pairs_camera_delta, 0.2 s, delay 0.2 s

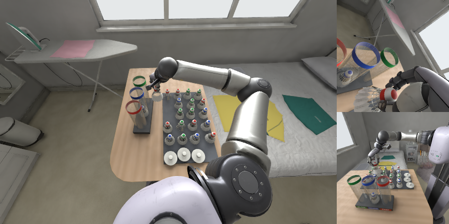R -64 -123 582, 0 54 84, -53 -72 46, 21, tips 13 22 105, 20 55 105, 5 56 105, -9 34 53. Base. Head -21 57. Camera 731, 0 -54 -84

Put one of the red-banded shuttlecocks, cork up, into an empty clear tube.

position x=-82 y=+27 z=-77 rotation rx=-0.2 ry=-5.9 rz=-9.1 grip=-4 thumb thumb_x=+0 thumb_y=+3 thumb_z=-1 index index_x=+0 index_y=-1 index_z=+0 middle middle_x=+0 middle_y=-1 middle_z=+0 ring ring_x=+0 ring_y=+0 ring_z=+0 | base forward=+0 left=+0 turn_left=+0.0
